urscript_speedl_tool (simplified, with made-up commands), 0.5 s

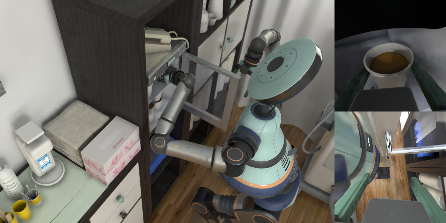R 350 1037 1090, -23 95 -21, -69 -1 72, 80. L -35 1001 1170, -60 39 70, 76 -1 65, 80. Camera 1230, 1 74 67, 100 -2 0

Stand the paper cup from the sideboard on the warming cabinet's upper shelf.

right: speedl(in_tool([0.000, 0.000, 0.000, 0.00, 0.00, 0.00]), a=5)
right: rq_move(0)
left: speedl(in_tool([-0.048, -0.010, -0.120, -0.07, 0.00, 0.03]), a=5)
left: rq_move(0)
